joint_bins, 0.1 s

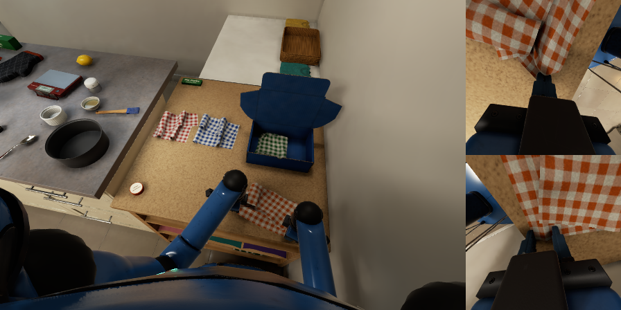R joints -7 -19 117 0 -98 -62, 317 -187 13, 0 0 -100, 93 -36 0, 33. L joints -31 0 104 0 -104 -64, 385 36 35, 0 0 -100, -100 8 0, 2. Torso joints 717. Base. Head 7 56. Camera 100 9 831, 55 7 -83, 12 -99 0

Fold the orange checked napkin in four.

128 128 128 128 128 128 69 128 128 128 128 128 128 6 128 128 128 128 128 128
